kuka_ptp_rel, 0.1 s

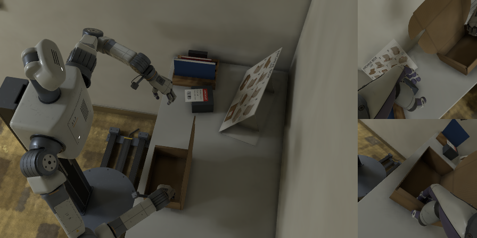R joints 32 34 -58 94 64 -67 -48, 439 -107 39, 1 -18 -98, -2 98 -18, 7, tips 15 34 124, 19 56 124, 4 56 124, -12 58 120, -28 55 109. L joints -30 53 18 141 44 -69 21, 363 317 218, 0 0 -100, -98 20 0, 44, tips 15 -17 124, 23 -76 126, 6 -76 125, -10 -40 67, -21 -39 60. Torso joints 770. Camera 686 -720 1793, -13 51 -85, 98 20 -3

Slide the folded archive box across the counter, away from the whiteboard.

R: PTP_REL {A1 0.57, A2 -0.46, A3 0.23, A4 -1.28, A5 0.30, A6 -0.04, A7 -0.29}
R: GRIP(0.0)
L: PTP_REL {A1 0.50, A2 -1.54, A3 1.14, A4 -0.87, A5 -2.73, A6 -1.70, A7 3.43}
L: GRIP(32.6)
L: SET_thumb({thumb_x 1.0, thumb_y -9.3, thumb_z -1.0})
L: SET_index({index_x 0.0, index_y 5.6, index_z -1.0})
L: SET_middle({middle_x 0.0, middle_y 4.7, middle_z -1.0})
L: SET_ring({ring_x 0.0, ring_y 0.0, ring_z -1.0})
L: SET_little({little_x -0.3, little_y 0.0, little_z -2.0})
